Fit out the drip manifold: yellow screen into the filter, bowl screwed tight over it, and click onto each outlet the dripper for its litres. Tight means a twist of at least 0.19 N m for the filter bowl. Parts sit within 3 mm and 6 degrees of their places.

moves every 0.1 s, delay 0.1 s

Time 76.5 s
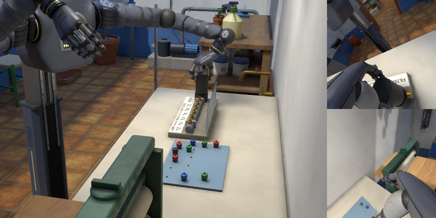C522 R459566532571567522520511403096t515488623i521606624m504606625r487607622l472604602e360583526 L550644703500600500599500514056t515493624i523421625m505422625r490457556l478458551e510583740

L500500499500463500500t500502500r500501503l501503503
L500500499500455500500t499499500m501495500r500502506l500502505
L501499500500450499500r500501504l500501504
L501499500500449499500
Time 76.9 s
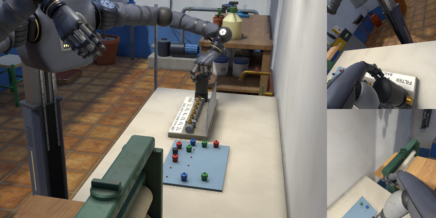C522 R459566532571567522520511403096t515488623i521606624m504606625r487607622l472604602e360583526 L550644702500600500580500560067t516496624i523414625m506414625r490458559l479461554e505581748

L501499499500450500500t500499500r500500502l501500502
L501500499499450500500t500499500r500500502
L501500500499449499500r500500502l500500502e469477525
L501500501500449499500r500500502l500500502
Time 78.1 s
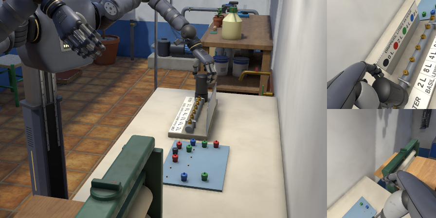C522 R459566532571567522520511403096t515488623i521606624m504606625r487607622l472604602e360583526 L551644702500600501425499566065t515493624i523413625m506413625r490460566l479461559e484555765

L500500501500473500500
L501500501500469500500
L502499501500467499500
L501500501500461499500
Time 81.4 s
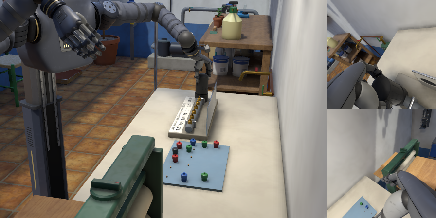C522 R459566532571567522520511403096t515488623i521606624m504606625r487607622l472604602e360583526 L551644703500600500427500431051t515487624i524421625m506421625r490460562l479460556e499577755

L501499500499543500500
L501499499499549500500t502477496r500499497l500499498
L500499499500551500500
L500499499500548500500
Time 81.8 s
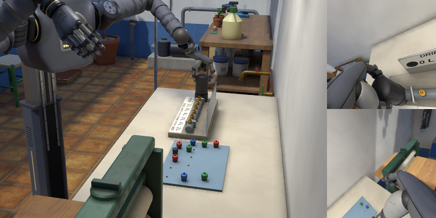C522 R459566532571567522520511403096t515488623i521606624m504606625r487607622l472604602e360583526 L551644703500600500401500488051t515487624i523421625m506422625r490459558l479460553e490565763

L500500499499540500500r499499498l500499498e486482505
L499500498499534500500
L499500498499531500500
L500500498499526500500r500498499e504484494
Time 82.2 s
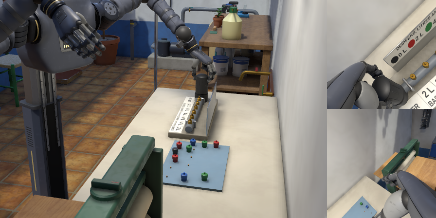C522 R459566532571567522520511403096t515488623i521606624m504606625r487607622l472604602e360583526 L551645703500600500410500544051t515487624i523421625m506422625r490459556l478458551e484556765

L500499498500522500500
L500499499500519500500
L500499499500519500500e498513505
L500499499500520500500
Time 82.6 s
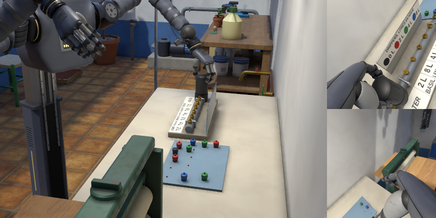C522 R459566532571567522520511403096t515488623i521606624m504606625r487607622l472604602e360583526 L552645703500600500428500569051t516487624i523421625m506422625r490457556l478458551e485552763

L499500499500525500500e499526506
L499500498500531500500
L499499498500535500500
L498500498500541500500
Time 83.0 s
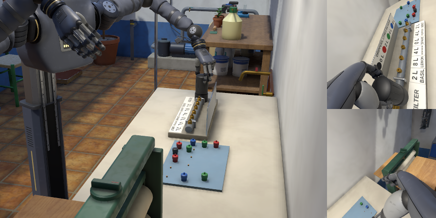C522 R459566532571567522520510403096t515488623i521606624m504606625r487607622l472604602e360583526 L551645703500600500460500591051t516488624i523422625m506422625r490457556l478458551e485561766

L498500498500548500500
L498499498500552500500
L498499498500552500500
L497500499501551501500
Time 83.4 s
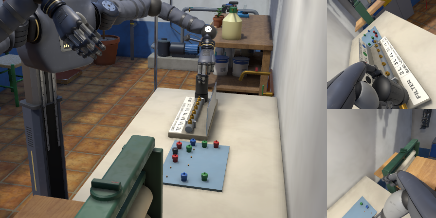C522 R459566532571567522520510403096t515488623i521606624m504606625r487607622l472604602e360583526 L551645703501600499527500596051t516488624i523422625m506422625r490457556l478458551e493571760

L497500499501551501500
L498499499501552500500t500476496m500509498e526518469
L498500500501551500500
L498499500501545500500
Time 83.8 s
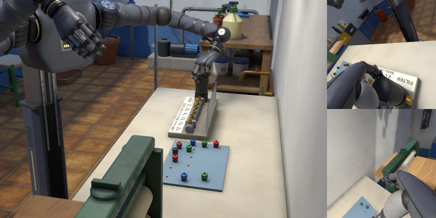C522 R459566532571567522520511403096t515488623i521606624m504606625r487607622l472604602e360583526 L551645703501600499585500552051t516488624i523422625m506423625r490457556l478458551e505581748

L498499500501537500500
L498499500501523500500
hold
hold
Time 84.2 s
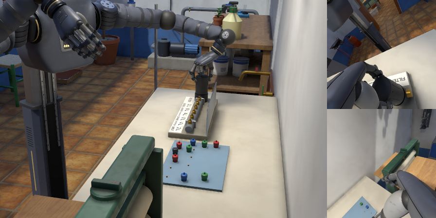C522 R459566532571567522520511403096t515488623i521606624m504606625r487607622l472604602e360583526 L551645703500600499599500511051t516488624i524422625m506423625r490457556l478458551e510584740

Lt500481498i499508499m500507499
L498499500501499500500t500493500i500503500m500503500
L498499500501497500500t500501500i500499500m500499500
L499500500501494500500t500501500i500498500m500498500
L499500500501484500500t500502500i500496500m500496500
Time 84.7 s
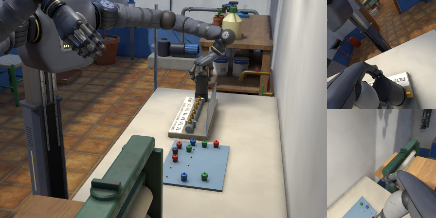C522 R459566532571567522520511403096t515488623i521606624m504606625r487607622l472604602e360583526 L551645703500600499599501512053t516490625i524422626m507422626r490457556l478458551e510584740

L500500500501472500500t500503500i500495500m500495500
L500500501501460499500t500504500i500493500m500493500r500501502l500500502
L500500501500453499500t500503500r500502506l500501503
L500500501500450500500t499500500r500502504l501503504
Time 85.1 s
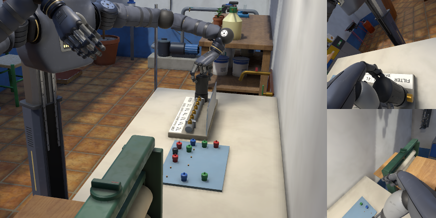C522 R459566532571567522520511403096t515488623i521606624m504606625r487607622l472604602e360583526 L551645702500600500588500548062t516494625i524416626m507417626r490457556l478458551e507583745

L501500500500449500500r500503504l501502505
L501499499500449500500m500499500r500502504l500500503
L501500500499450499500t500499500l500500503
L500500501499450499500
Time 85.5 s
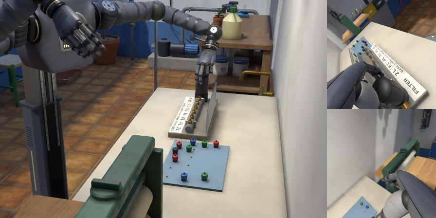C522 R459566532571567522520511403096t515488623i521606624m504606625r487607622l472604602e360583526 L551645702499600501533499594065t515494625i524413626m507414625r490461562l479461557e496574758

L500500501500450500500r500499502e473475518
L500500501500456500500l501500501
L501500500500463499500
L500501501500468499500l500500501
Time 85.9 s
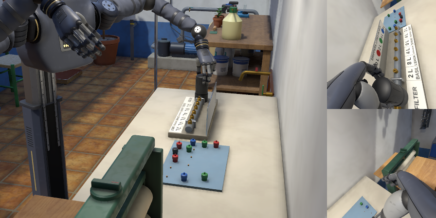C522 R459566532571567522520511403096t515488623i521606624m504606625r487607622l472604602e360583526 L552645702499600500464499593065t515494624i524413626m507413625r490460565l479461559e486564765

L500500500500472499500r500500501
L500499500500477500500
L500499499499479500500e503483494
L500500500499479500500
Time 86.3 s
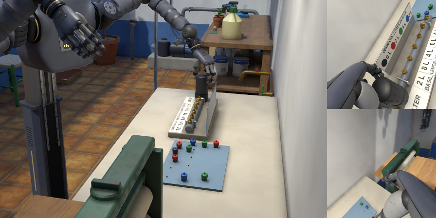C522 R459566532571567522520511403096t515488623i521606624m504606625r487607622l472604602e360583526 L552645703500600501430500571065t515494624i524413626m507413625r490460566l478461560e484556765

L499501500500479501500
L501499500500474500500
L501499501500470500500
L501499501500467499500
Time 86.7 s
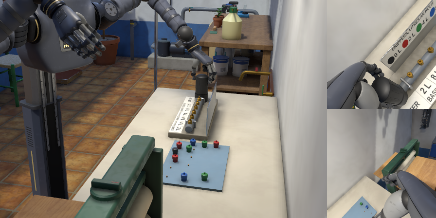C522 R459566532571567522520511403096t515488623i521606624m504606625r487607622l472604602e360583526 L551645702499600500408499540065t515494624i524413626m507413625r490460566l478461560e484556765

L501500501500460500500
L501500500500453500500
L501500500500450500500
L500500501501451500500
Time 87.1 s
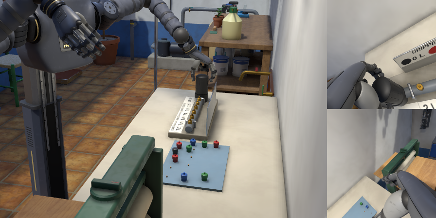C522 R459566532571567522520511403096t515488623i521606624m504606625r487607622l472604602e360583526 L552645703500600500401500489065t515494624i524413626m507413625r490460566l478461560e488563764

L499501501501456500500
L499501500500463501500
L499501500500478501500
L499501500501492501500
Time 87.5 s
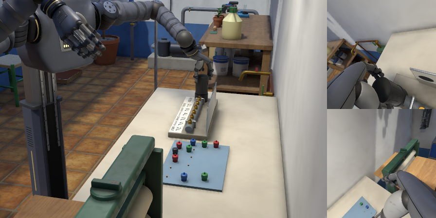C522 R459566532571567522520511403096t515488623i521606624m504606625r487607622l472604602e360583526 L552644703501600499427500432065t515494624i524413626m507413625r490460566l478461560e498576756

hold
L499499500500500500500
hold
L500500500t500497500i500503500m500503500
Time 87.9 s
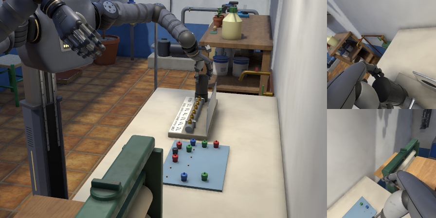C522 R459566532571567522520511403096t515488623i521606624m504606625r487607622l472604602e360583526 L552645703500600500432500427065t515494624i524413626m507413625r490460566l478461560e499578755

Lt500495500i500504500m500505500
Li500504500m500505500
Lt500496500i500505500m500505500
Lt500496500i500505500m500505500
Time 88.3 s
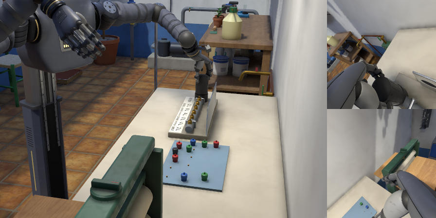C522 R459566532571567522520511403096t515488623i521606624m504606625r487607622l472604602e360583526 L552645703500600500432500427058t515490625i524417626m507417626r490460566l478461560e499578755

Lt500501500i500505500m500505500
Li500505500m500501500
Lt500493500i500503500m500503499r500500499
Lt501483498i499505499m500506498r500500497l501500497
Lt501475496i499509498m500510497
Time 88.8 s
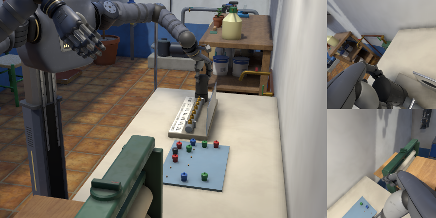C522 R459566532571567522520511403096t515488623i521606624m504606625r487607622l472604602e360583526 L552645703500600500432500427053t515489625i524422626m506421625r490460566l478461559e499578755

L500500500500501500500t501477497r500500497
L500500500500512500500t501477496i499512498m499512497r500500497l501500497
L501500500500526500500r500500497
L501500500500538500500r500500497
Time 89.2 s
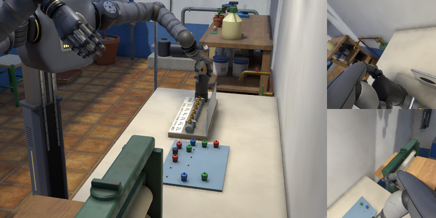C522 R459566532571567522520511403096t515488623i521606624m504606625r487607622l472604602e360583526 L552645703500600500424500436050t515487624i524422625m506422625r490460562l479461556e498577756

L501500500500546500500i499511499r500500497l500500498
L500500499500550500500
L500500499499551500500
L500500499499546500500m501511498r500499498l500499498
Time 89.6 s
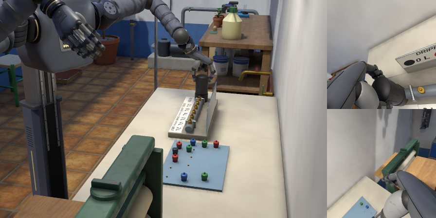C522 R459566532571567522520511403096t515488623i521606624m504606625r487607622l472604602e360583526 L552645703500600501400500497050t515488624i524422625m505422625r491461559l479461553e489564763

L500500499499539500500e490483503
L500500499499534500500
L500500499500528500500r499499499l500499499e502485495
L500500499500522500500
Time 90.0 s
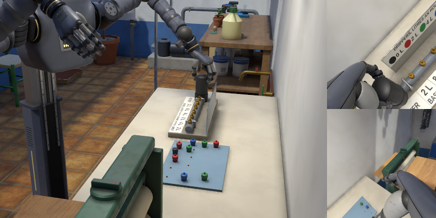C522 R459566532571567522520511403096t515488623i521606624m504606625r487607622l472604602e360583526 L552645703499600500413500550050t515488624i524422625m506422625r491460557l479460551e484555765

L500500499500519500500
L500500500500519500500r500498500l500499500
L500500500500519500500e497519507
L500500500500522500500
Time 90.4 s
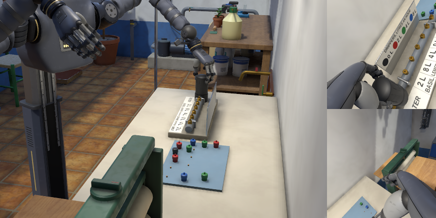C522 R459566532571567522520511403096t515488623i521606624m504606625r487607622l472604602e360583526 L552645703500600500431500572050t516488624i524422625m506422625r490458556l478458551e485552763

L500500499500528500500
L500500499500533500500
L499500498500538500500
L499500498500544500500
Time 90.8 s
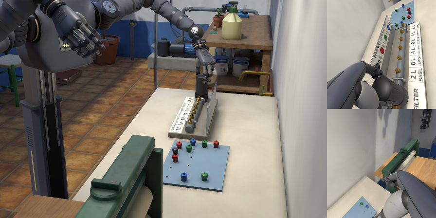C522 R459566532571567522520511403096t515488623i521606624m504606625r487607622l472604602e360583526 L551645703500600500466500594050t516488624i524422625m506422625r490457556l478458551e486562765

L499500499500549500500
L499500499500552501500
L499500499501552501500
L498500499501552500500
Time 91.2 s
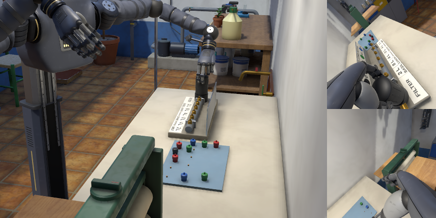C522 R459566532571567522520510403096t515488623i521606624m504606625r487607622l472604602e360583526 L551645703500600499535501594050t516488624i524423626m506423625r490457556l478458551e495572759

L498500500501552500500e528522469
L499500500501552500500
L499500500501548500500
L499500500501541500500t498476496r500499499
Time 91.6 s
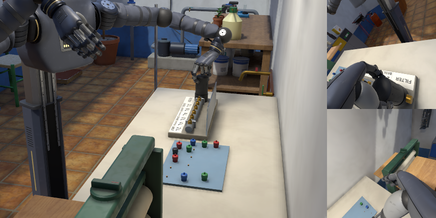C522 R459566532571567522520511403096t515488623i521606624m504606625r487607622l472604602e360583526 L551645703501600499589500545050t517488624i524423626m507423625r490457556l478458551e506582747

L499500500502530500500
L499500500502515500500
L499500499501505500500
hold
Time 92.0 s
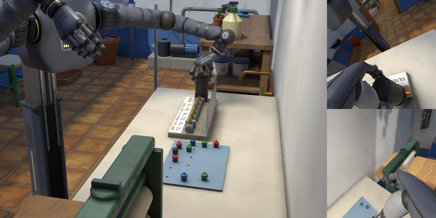C522 R459566532571567522520511403096t515488623i521606624m504606625r487607622l472604602e360583526 L551645703500600499599500512050t516488624i524423626m507423625r490457556l478458551e510585740

hold
Lt499487499i499506499m500506499
L499500499501499500500t500499500i500501500m500501500
L499500499501497500500t500501500i500499500m500499500
L500500500501494500500t500502500i500497500m500497500
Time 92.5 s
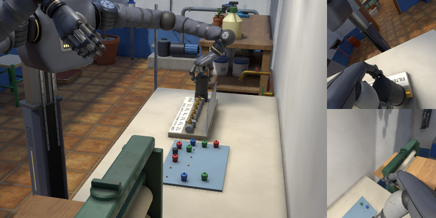C522 R459566532571567522520511403096t515488623i521606624m504606625r487607622l472604602e360583526 L551645703500600499599500512053t516490625i524422626m507422626r490457556l478458551e510585740

L500500500501483500500t500503500i500496500m500496500
L500500500501472500500t499505500i500492500m500492500r500501502l500501501
L500500501500461500500r500502503l501502503
L500500501500454500500t499501500i499496500r500502507l501502506
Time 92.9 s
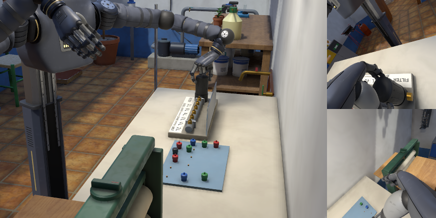C522 R459566532571567522520511403096t515488623i521606624m504606625r487607622l472604602e360583526 L551645702500600500591500541063t516494625i524415626m507416626r490457557l478459552e508584743

L500500501500450500500t499499500r500500504l500500504
L500499500500449499500r500501503l500501503
L501499500500449499500t500499500r500500502l500500502
L500500500500450500500t500499500
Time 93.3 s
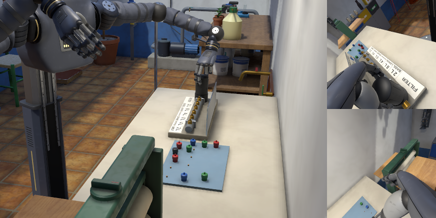C522 R459566532571567522520511403096t515488623i521606624m504606625r487607622l472604602e360583526 L551645702500600501541499591066t515494625i524413626m507413626r490459562l478460557e499577755

L500500500499450500500r500500502l500500502e472473522
L500500500499451499500r500500502
L501500500500457499500
L500500501500464500500r500501501l501500501
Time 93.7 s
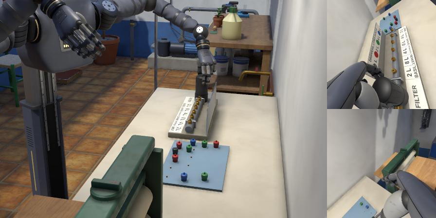C522 R459566532571567522520511403096t515488623i521606624m504606625r487607622l472604602e360583526 L552645702500600500471500596065t515494624i524413626m507413626r490459565l478461559e488566764

L500500501500467500500r500501501
L500500500500472499500
L500499499500477499500e501480495
L500499499500480500500
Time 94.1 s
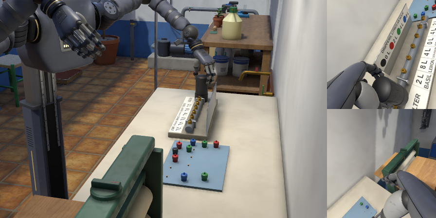C522 R459566532571567522520511403096t515488623i521606624m504606625r487607622l472604602e360583526 L552645703500600501430500571065t515493624i524413626m507413626r490460566l479461560e484555765

L500500500499480501500
L500500500499480500500
L500500501500476500500
L500500501500471500500
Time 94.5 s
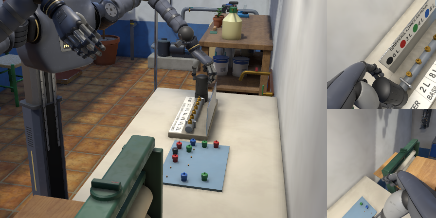C522 R459566532571567522520511403096t515488623i521606624m504606625r487607622l472604602e360583526 L551645703499600500414500551065t515493624i524413626m507413626r490460566l479461560e484553764

L501500500500468499500
L501500500500462499500
L501500501500455500500
L501499501500451500500
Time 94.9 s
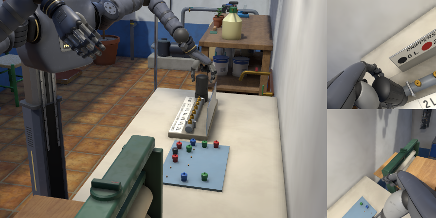C522 R459566532571567522520511403096t515488623i521606624m504606625r487607622l472604602e360583526 L552645703500600500400500502065t515493624i524413626m507413626r490460566l479461560e486560765

L501500501500450500500
L500500500500454501500
L499501500501461501500
L498501500501475501500
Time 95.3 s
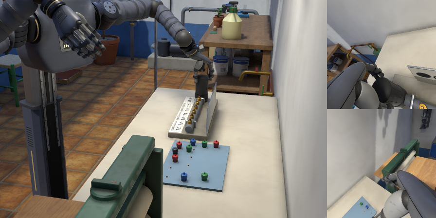C522 R459566532571567522520511403096t515488623i521606624m504606625r487607622l472604602e360583526 L552645703501600499421500439065t515493624i524413626m507413626r490460566l479461560e495573759

L498501500501489501500
hold
hold
Lt500499500i500501500m500502500
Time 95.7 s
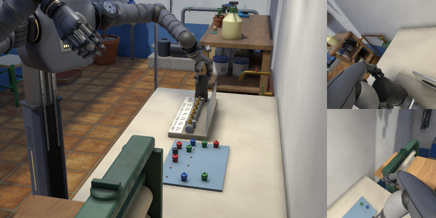C522 R459566532571567522520511403096t515488623i521606624m504606625r487607622l472604602e360583526 L552645703500600500432500427065t515493624i524413626m507413626r490460566l479461560e499578755

Lt500495500i500504500m500505500
hold
L500500500t500496500i500504500m500505500
Lt500501500i500505500m500505500
Lt500501500m500505500
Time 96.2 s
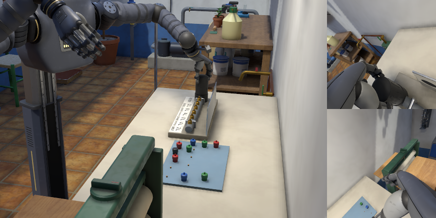C522 R459566532571567522520511403096t515488623i521606624m504606625r487607622l472604602e360583526 L552645703500600500432500427057t515490625i523417626m507418626r490460566l479461560e499578755

Li500505500m500501500
Li500505500
Li500505500
Lt500493500i500503500m500504499
Lt501485499i499506499m499508498r500500497l500500497
Lt501477497i499510498m499512497
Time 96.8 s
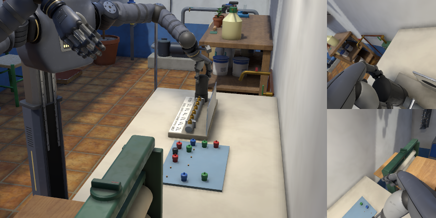C522 R459566532571567522520511403096t515488623i521606624m504606625r487607622l472604602e360583526 L552645703500600500432500427053t515490625i524422626m507421625r490460566l479461560e499578755

Li499511498r500500497
L500500500500510500500t501477497i499513498m500513497r500500497l501500498
L500500500499523500500l501499498
L500500500499537500500r500500497l501499498
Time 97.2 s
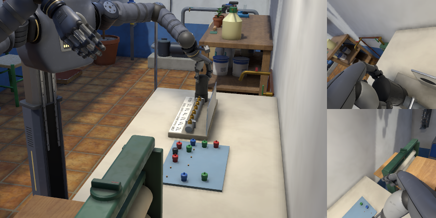C522 R459566532571567522520511403096t515488623i521606624m504606625r487607622l472604602e360583526 L552645703500600500425500434050t515488625i524423625m506423625r491460562l479460556e498577756

L500500499500548500500r500500497l500500498
L500500499500554500500
L500500499499555500500r499499497l500500498
L499500499499547500500
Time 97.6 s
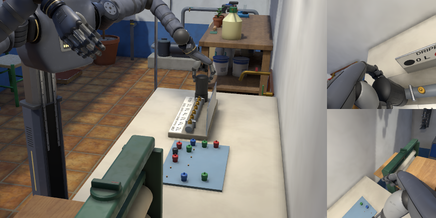C522 R459566532571567522520511403096t515488623i521606624m504606625r487607622l472604602e360583526 L552645703499600500400499498050t515489625i524424626m506423625r491460559l479460554e489563763

L499500500500534500500
L499500500500525500500m500512497r500499499l500499499
L499500500499523500500
L499500500499523500500
